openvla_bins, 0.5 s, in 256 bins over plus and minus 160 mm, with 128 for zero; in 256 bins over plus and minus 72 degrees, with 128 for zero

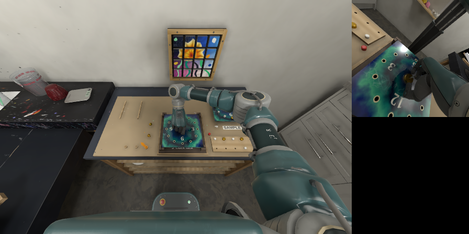R 32 68 682, 0 58 81, 8 81 -58, 16, tips 17 25 106, 17 69 107, 6 44 74, -10 40 66, -22 39 59. Base. Head 0 54. Camera 1453, 0 -59 -81

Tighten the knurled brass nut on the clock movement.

129 129 129 128 128 128 34 128 132 128 128 124 128 128 128 128 128 128 128 128 128 128 128 128 128 128 128
